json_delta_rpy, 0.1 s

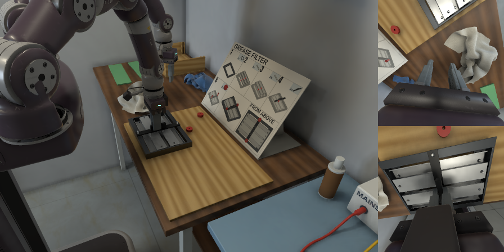R 384 86 55, 0 0 -100, -1 -100 0, 11. L 500 281 140, 0 0 -100, -74 67 0, 39. Base. Camera 140 -712 613, 35 75 -56, 91 -43 0

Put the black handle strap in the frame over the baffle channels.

{"right": {"grip": 0.47}, "left": {"position": {"x": -0.2, "y": 0.4, "z": -0.3}, "grip": 0.47}}
